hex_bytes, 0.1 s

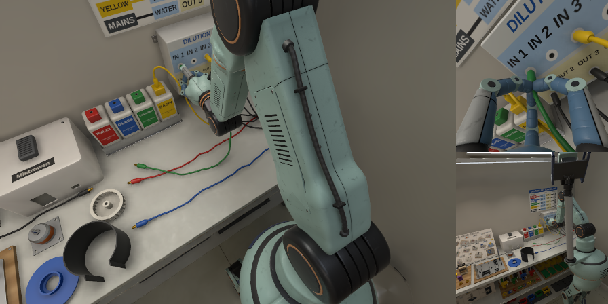R -138 478 606, -51 7 86, 33 94 12, 1, tips 0 -6 133, 8 5 133, -9 5 133. Base. Head -32 58. Camera 695, 0 85 53, 100 0 0

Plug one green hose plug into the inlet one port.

7FF7FC81F800800800FFF800800800800800800800800800800800800800800
